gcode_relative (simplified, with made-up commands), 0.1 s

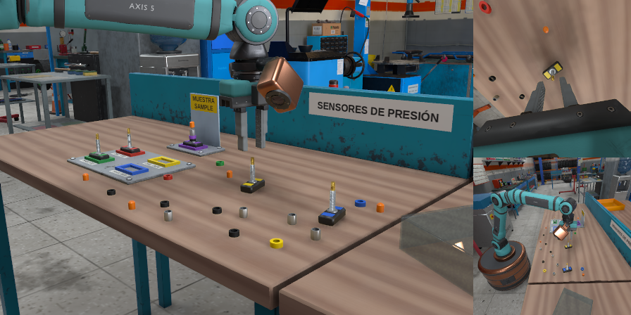R 908 -51 93, 0 0 -100, 98 17 0, 30. Camera 543 -873 296, 36 90 -25, 92 -38 -2

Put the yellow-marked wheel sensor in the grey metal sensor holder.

G91 G1 X0.0 Y0.0 Z0.0 A0.1 B0.2 C0.0 S29.9
